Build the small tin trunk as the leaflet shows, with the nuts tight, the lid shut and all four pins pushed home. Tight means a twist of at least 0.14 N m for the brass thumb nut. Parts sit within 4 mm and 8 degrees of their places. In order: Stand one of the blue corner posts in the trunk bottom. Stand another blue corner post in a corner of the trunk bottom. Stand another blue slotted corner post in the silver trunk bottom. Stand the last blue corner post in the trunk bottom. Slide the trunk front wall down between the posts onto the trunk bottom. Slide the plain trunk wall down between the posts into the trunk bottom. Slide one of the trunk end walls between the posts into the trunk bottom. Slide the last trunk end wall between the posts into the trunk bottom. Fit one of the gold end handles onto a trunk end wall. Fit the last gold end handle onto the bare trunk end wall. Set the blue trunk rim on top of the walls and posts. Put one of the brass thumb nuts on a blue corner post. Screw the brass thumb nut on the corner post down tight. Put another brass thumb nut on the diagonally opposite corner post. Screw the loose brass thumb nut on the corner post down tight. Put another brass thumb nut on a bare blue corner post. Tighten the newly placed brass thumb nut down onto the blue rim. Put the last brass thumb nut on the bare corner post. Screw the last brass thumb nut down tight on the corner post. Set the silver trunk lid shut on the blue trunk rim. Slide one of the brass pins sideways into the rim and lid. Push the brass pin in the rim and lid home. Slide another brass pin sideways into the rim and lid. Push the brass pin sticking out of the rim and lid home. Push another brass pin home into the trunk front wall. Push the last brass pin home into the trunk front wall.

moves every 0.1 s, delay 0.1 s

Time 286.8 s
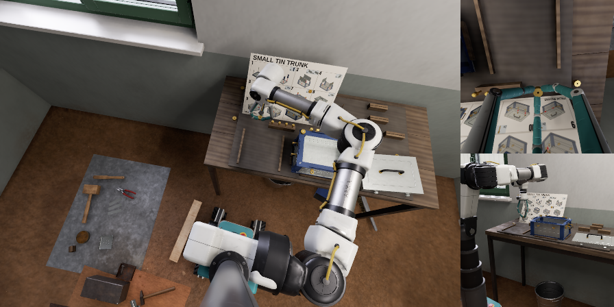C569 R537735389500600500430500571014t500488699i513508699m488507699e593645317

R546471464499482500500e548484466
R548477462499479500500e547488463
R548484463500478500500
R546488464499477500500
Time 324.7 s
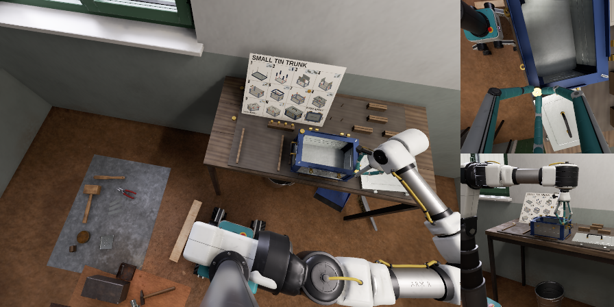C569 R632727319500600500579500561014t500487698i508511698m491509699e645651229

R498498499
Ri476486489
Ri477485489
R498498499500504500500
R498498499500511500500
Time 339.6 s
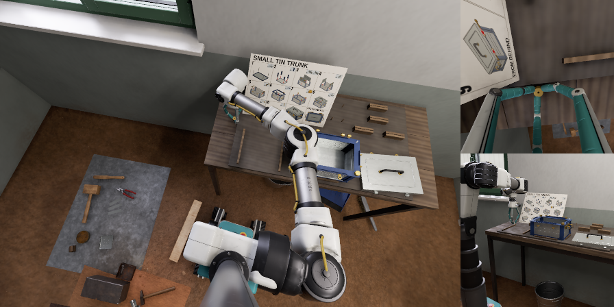C569 R505758401500600500426500433014t500489698i514508699m488507699e556669326

R499477498
R501462497500499500500
R504454494e515475502
R508447489500498500500e525471500
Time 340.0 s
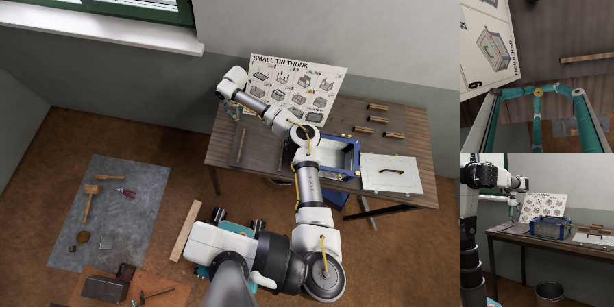C569 R505752401500600500426500433014t500489698i514508699m488507699e558666326

R514446483500497500500e532469499
R521449476500495500500e541473495
R527454470499494500500e547475490
R533460464499492500500
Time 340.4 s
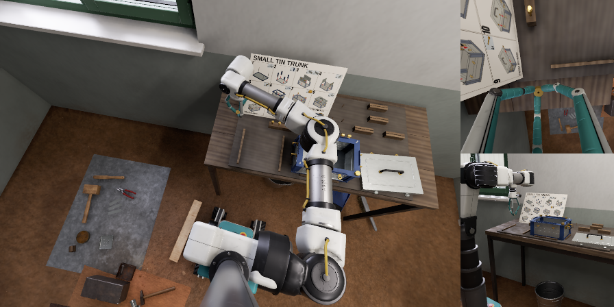C569 R510734396500600501428501430014t500489698i514508699m488507699e570655325

R537465460499491500500m516493494
R541472456499489500500
R542477454499487500500
R543483453499486500500e554490470
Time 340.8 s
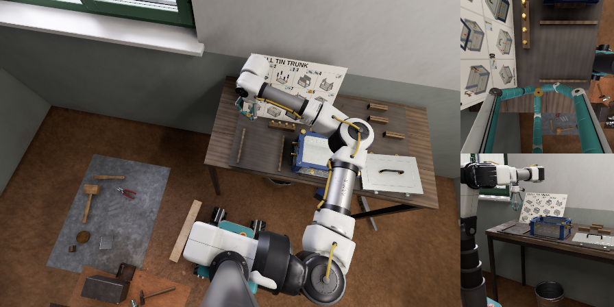C569 R522721383500600501436501423014t500489698i514508699m489507699e589648319

R543486453499485500500
R544488453499485500500
R544491452499484500500
R545492452499485499500
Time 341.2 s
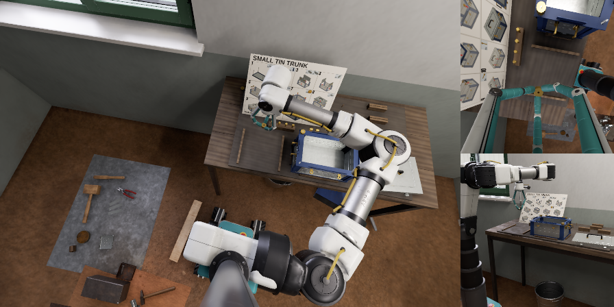C569 R537716367500600501451501413014t500489698i514508699m489508699e608646308

R544492452499485499500
R544491452499486499500
R544491452499487500500e539496448
R543492453499489500500
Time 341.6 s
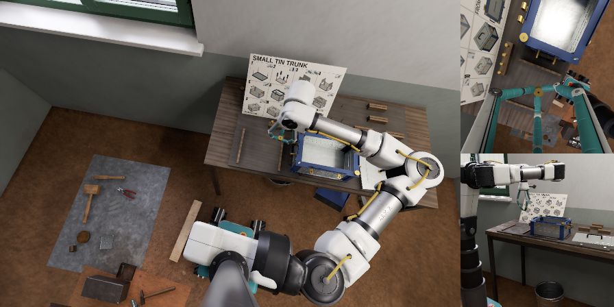C569 R553714351500600501467501406014t500489698i514508699m489508699e624646293

R541493455499490500500
R536496461499492499500
R529501468499494499500
R519507479t501510497i482491493
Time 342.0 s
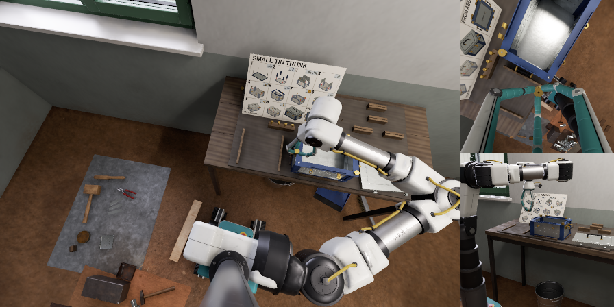C569 R568712336500600501479501402014t500489698i514508699m489508699e636646274

R509510488
R503508495
R499504498
hold
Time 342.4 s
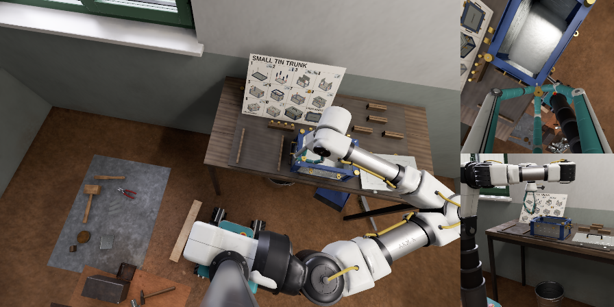C569 R573715330500600500482500402014t500489698i514508699m489507699e639648267

hold
Ri481490492
hold
hold
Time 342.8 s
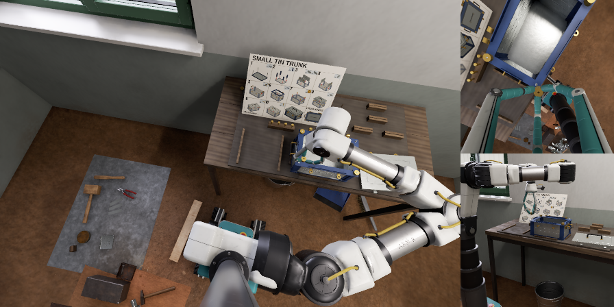C569 R573715330500600500482500402014t500489698i514508699m489507699e639648267

R498508501499500499500t501510497i482491493
R497517503498500498500
R496522503
R496519502
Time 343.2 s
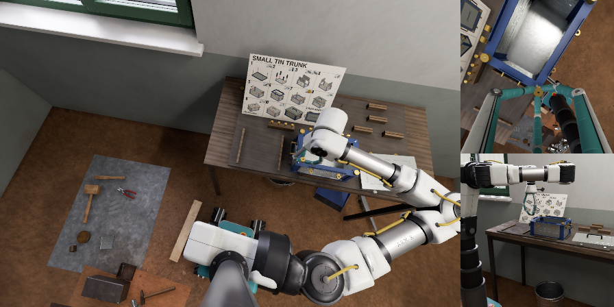C569 R573719331501600498482499402014t500489699i514508699m489507699e638649269

R497511500500500499500
hold
hold
hold
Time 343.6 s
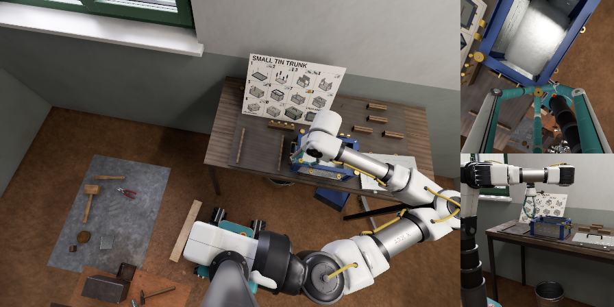C569 R573723331502600498482498402014t500489699i514508699m489507699e638651270

R499499499500498500500
R499500499500488500500
R498501499500477500500e502499496
R498502498500469500500
R498501498500466500500
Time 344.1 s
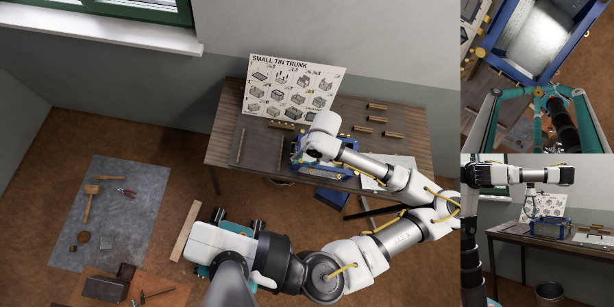C569 R573724331503600498494498400014t500489699i514508699m489507699e638651270

R498500498500465500500
R498500498500465500500t501510496i481491492m515493494
R499500499500465500500
R499500499500465500500
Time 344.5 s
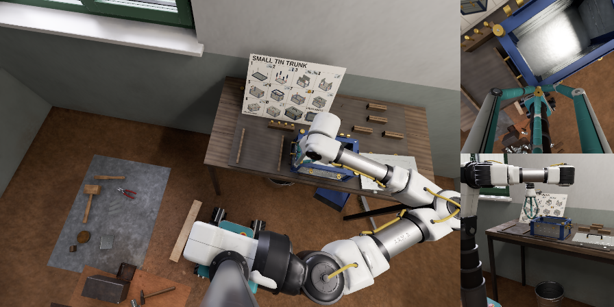C569 R573725331503600499535498406014t500489699i513508699m489507699e638652270

R498499499500465500500t501509497e503498494
R497500499500467500500
R498501499501477500500
R499503499
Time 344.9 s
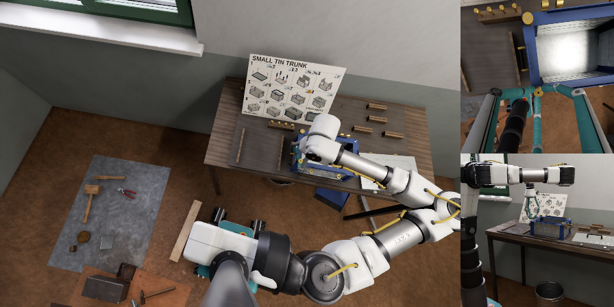C569 R573725331503600500570498429014t500489698i513509698m488507699e638652269

R499504499
R499505499
hold
hold
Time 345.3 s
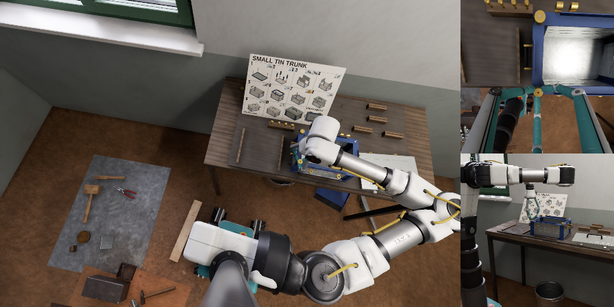C569 R573727331503600501577499436014t500488698i513509698m488507699e638652269

hold
Rt501509497i482489492
hold
R499499499500504499500
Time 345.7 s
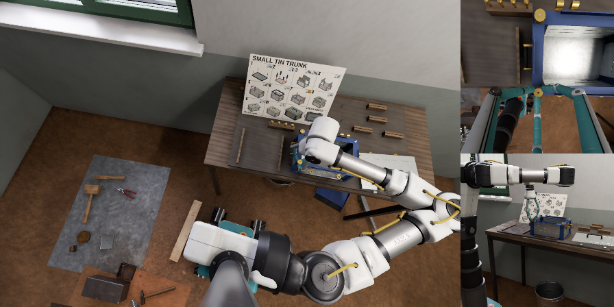C569 R573727331503600501577499436014t500488698i513508698m488507699e638653269

R499499500500523500500
R499499501500545500500t501510497m515494495
R500499502500561500500e500501501
R500499501500567500500
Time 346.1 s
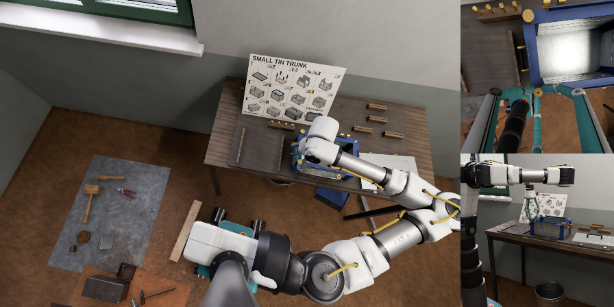C569 R573727331503600501560499420014t500488698i513508698m488507699e638653269

R501499501500569500500
R501498501500570500500e500499499
R501499501500569500500
R502499500500569499500
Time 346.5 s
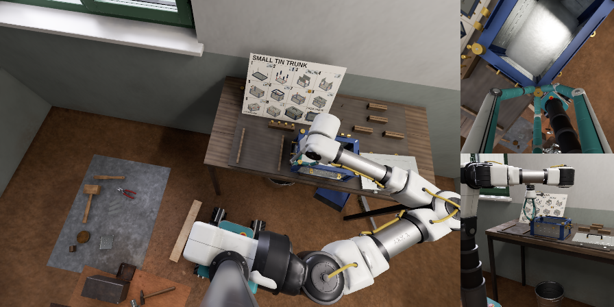C569 R573726331502600498483499401015t500488698i513508698m488508699e638653270

R502499500500569499500t501509497i482491493
R502499499500570500500e503500492
R502499499500569500500
R502499498500569500500
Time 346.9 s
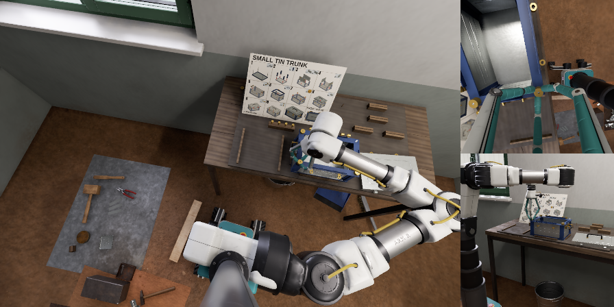C569 R574726331500600497416499446015t500489698i513509699m489508699e639653269

R501499498500569500500
R500499497500570500500e503500491
R500499497500570500500t501508498m515491494
R500499497500569500500
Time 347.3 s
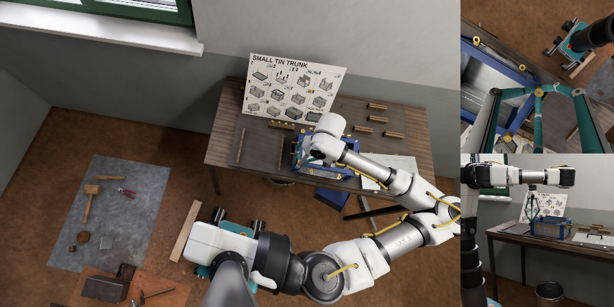C569 R574727331498600498403498526015t500489698i514508699m489509699e639653266

R499499497500569500500
R499499497500569500500e502500493
R498499497500569500500t501508497i480492492m514491494
R498499497500569500500
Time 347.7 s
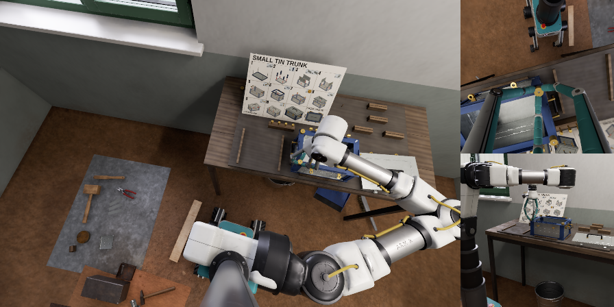C569 R574727330497600500454498589014t500489699i515508699m490509699e640653264

R497500498500569500500t501509497i479493492m513491494
R497500498500569500500e500501499
R497499499500569500500
R497499499500570500500
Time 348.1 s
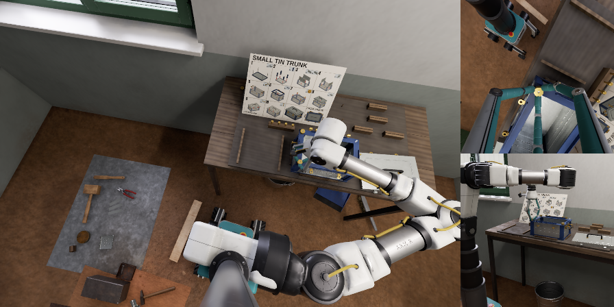C569 R574727330498600502535498594014t500489699i514508699m490508698e640654264

R497499500500570500500
R497500500500570500500e498501504
R497500501500569499500
R498500501501565499500
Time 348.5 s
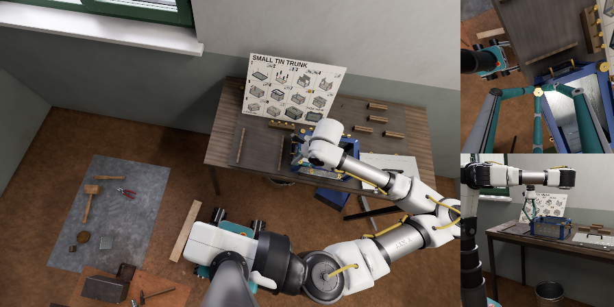C569 R573726330500600503593499537014t500488699i514508698m489507698e640654266

R498499501501546499500
R499499500501524500500t501510497i478492492m514492495
hold
hold
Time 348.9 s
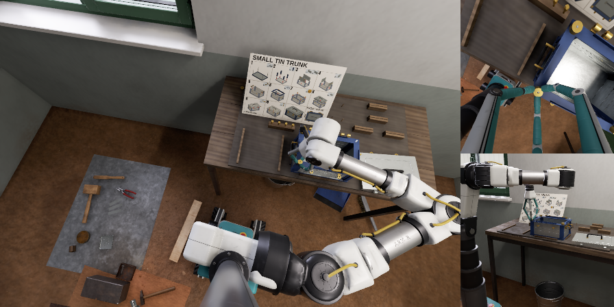C569 R573726330503600503598498478014t500488699i513508698m488507699e639654267

Rt501510496i481491492m515494494
Rt501507497i486493494m511495496
R499500499498498501500t500503499i495498498m504498499
R500499500497494502500t500500501i500501500m499500500
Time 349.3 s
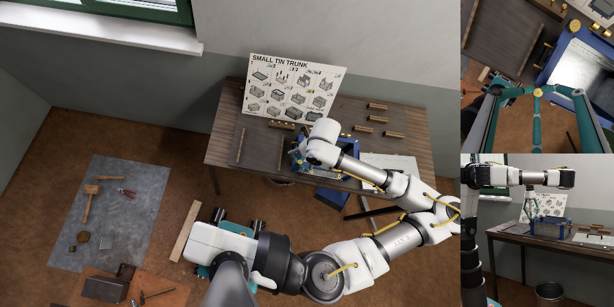C569 R573726330502600503597498477015t500488698i513509698m488506699e639654267

R501499500497476502500t500499500i501501500m499501500
R502500500499456501500t500498500i501501500m498501500e501496496
R501500500500440500500t500498500i502501500m498502500
R500499500500433500500t500498500
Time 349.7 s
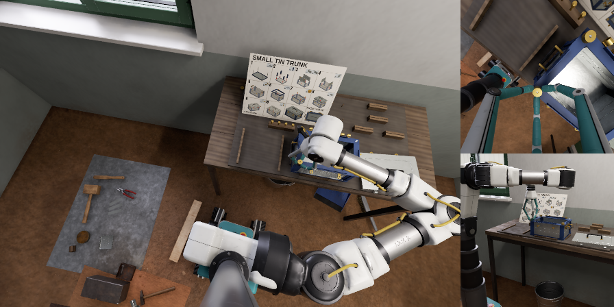C569 R573727330500600500600500510020t500484699i514510698m485507699e639654267

R499499499500431500500i500500499
R499499500500431500500i498499500
R499499499500431500500e501497497
R498498500500430500500t500501500
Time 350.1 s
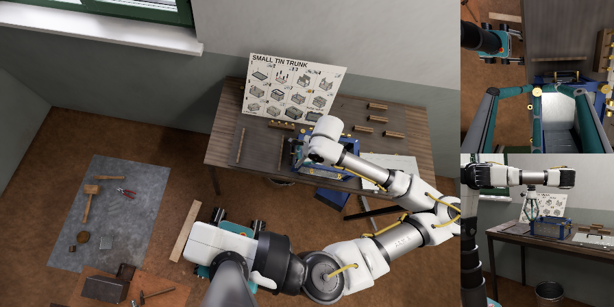C569 R573727330500600500561500580022t500483699i514510698m484508699e639654267

R498498500500430500500
R498499499500430500500
R499499499500431500500t500498500i501500500
R499499499500431500500e501498497
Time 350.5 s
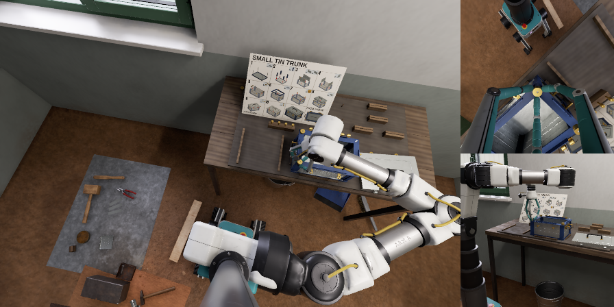C569 R573727330500600500481500598022t500484699i514510699m484508699e639653267

R499499499500431500500
R498499499500430499500
R498499499500430499500
R498499500500430500500e501498498
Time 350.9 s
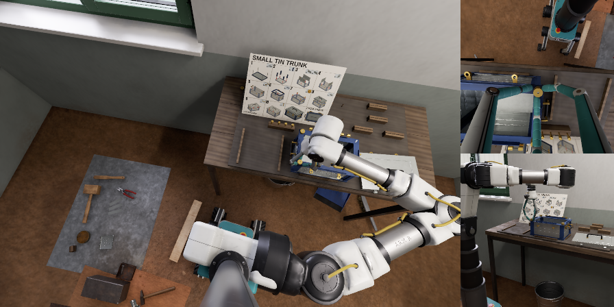C569 R573727330500600500415500552023t500482699i515510699m484508699e639653267

R499498500500431500500m500501500
R499498500500431500500t500499500i501500500m499501500
R499499499500430500500i502500501
R499499499500430500500e500499498
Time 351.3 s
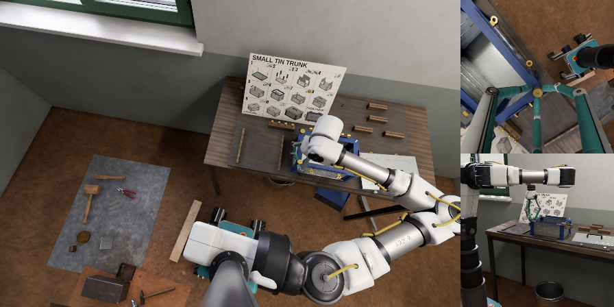C569 R573727330500600500404500472024t500481699i515510699m484509699e639653267

R498499499500430500500
R498499499500431500500
R498499499500431500500
R499499499500431500500e501499497
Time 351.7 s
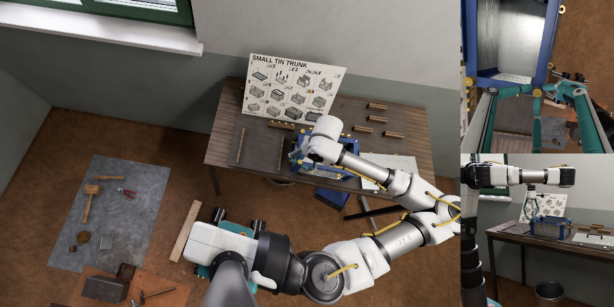C569 R573727330500600500457500410026t500481699i517510700m483509699e639653267

R499499499500430500500
R499499499500430500500
R499499499500430500500e501499497
R499499500500434500500
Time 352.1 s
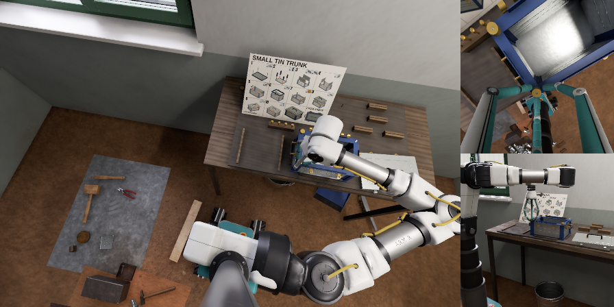C569 R573727330500600500538500408026t500481699i517510700m483509699e639653267

R498499500500454500500
R498498500501476500500
hold
hold
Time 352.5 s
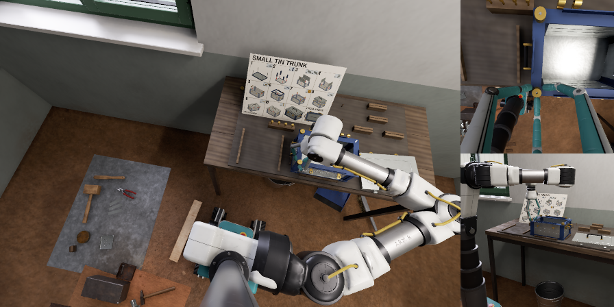C569 R573727330500600500579500438026t500481699i517510700m483509699e639652267

R499499499
Rt500502500i498498500m502500500
R498499499500502500500t500508500i496497500m507497500
R498499499500507500500t500505500i496497500m508496500
R498499499500525500500t500501500i495498500m503498500
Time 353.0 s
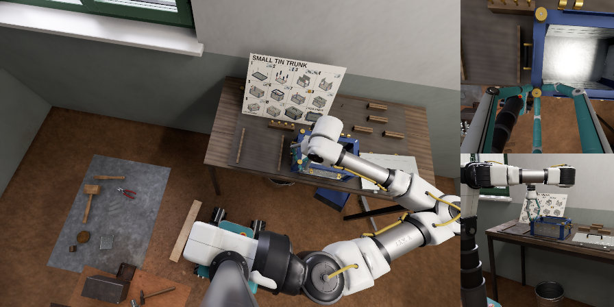C569 R573727330500600500579500438021t500484699i515509700m486509699e639652267

R499499499500544500500t500499500i495497500m499500500e501500497
R499499499500560500500t500506498i494497497m506495497
R498499499500567500500t500512496i489494495m512491495
R498499499500569500500t500513496i489494495m514490494e501500497
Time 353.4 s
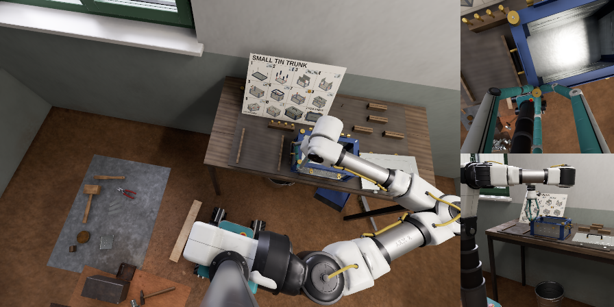C569 R573727330500600500546500411017t500484700i512506700m487509700e639652267

R498499500500570500500t500511496i490495496m512490495
R499498500500570500500t500511497
R499498500500570500500i489495496m511489495
R499498499500570500500t500510497i489494496e501500497
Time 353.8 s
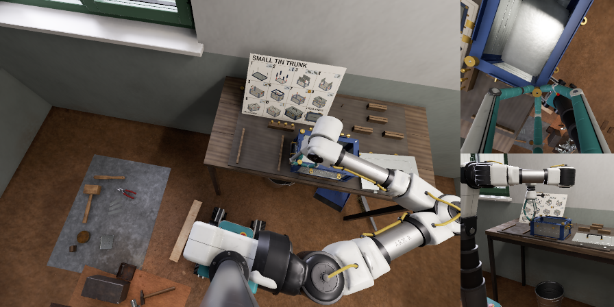C569 R573727330500600500465500406015t500486699i512507699m489509699e639653267

R499498499500570499500
R499498499500570499500
R499499500500570500500m511488495
R499499500500571500500e502500496
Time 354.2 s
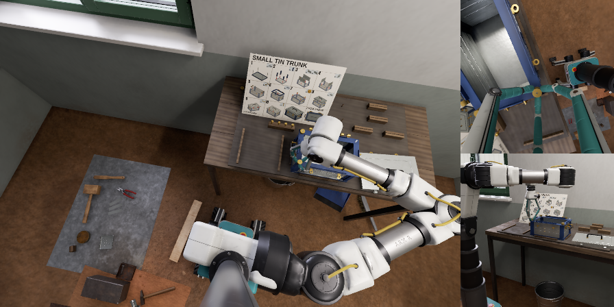C569 R573727330500600500407500464015t500486699i511507699m489509699e639653267

R499498500500571500500t500512496i487492495m513486494
R499498499500570500500t500513496i485491494m515485493
R499499499500570500500t500514495i484491493m515484492
R500498499500570500500e501500497
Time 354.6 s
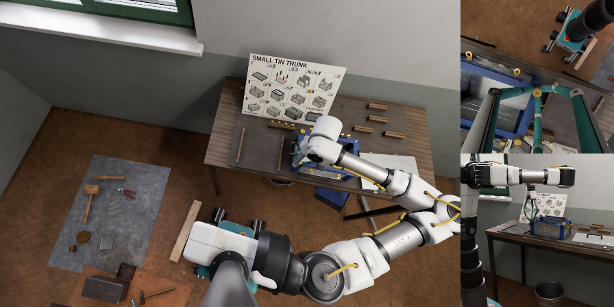C569 R573727330500600500411500546015t500486699i512507699m489508699e639654267

R500498499500570500500m514484493
R500498499500570500500
R499498499500570500500e500500498
R499498499500570500500
